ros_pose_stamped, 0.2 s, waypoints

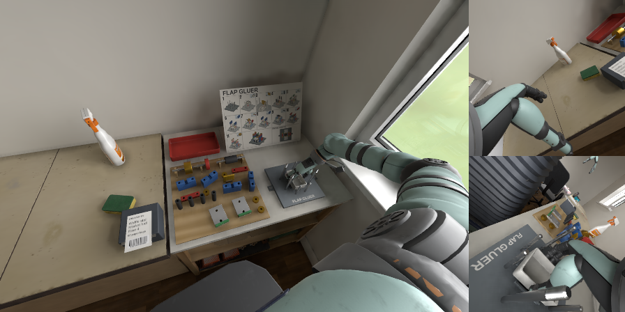R 352 -497 758, 3 -1 -100, 20 98 0, 51, tips 12 8 104, 18 71 105, 4 72 105. L 338 394 1031, -1 0 -100, -100 0 1, 81, tips 13 10 103, 18 -89 104, 3 -90 105. Base. Head -27 44. Camera 118 -38 1385, 56 -33 -76, -46 -89 5
right_pose: {position: {x: 0.3521, y: -0.4971, z: 0.7575}, orientation: {x: 0.100, y: 0.995, z: -0.002, w: 0.014}}
right_gripper: {position: 0.0509}
right_thumb: {thumb_x: 0.0122, thumb_y: 0.0079, thumb_z: 0.1044}
right_index: {index_x: 0.0185, index_y: 0.0711, index_z: 0.1051}
right_middle: {middle_x: 0.0036, middle_y: 0.0717, middle_z: 0.1053}
left_pose: {position: {x: 0.3377, y: 0.3944, z: 1.0306}, orientation: {x: 0.708, y: -0.706, z: -0.001, w: 0.002}}
left_gripper: {position: 0.0806}
left_thumb: {thumb_x: 0.0128, thumb_y: 0.0104, thumb_z: 0.1033}
left_index: {index_x: 0.0178, index_y: -0.0891, index_z: 0.1042}
left_middle: {middle_x: 0.0035, middle_y: -0.0896, middle_z: 0.1052}
base: {forward: 0.0000, left: 0.0000, turn_left: 0.000}
head: {pan: -0.477, tilt: 0.771}

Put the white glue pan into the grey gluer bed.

right_pose: {position: {x: 0.3529, y: -0.4969, z: 0.7524}, orientation: {x: 0.100, y: 0.995, z: -0.002, w: 0.014}}
right_gripper: {position: 0.0362}
right_thumb: {thumb_x: 0.0137, thumb_y: 0.0250, thumb_z: 0.1027}
right_index: {index_x: 0.0173, index_y: 0.0603, index_z: 0.1044}
right_middle: {middle_x: 0.0036, middle_y: 0.0653, middle_z: 0.1045}
left_pose: {position: {x: 0.3380, y: 0.3944, z: 1.0305}, orientation: {x: 0.708, y: -0.706, z: -0.001, w: 0.002}}
base: {forward: 0.0001, left: 0.0000, turn_left: 0.000}
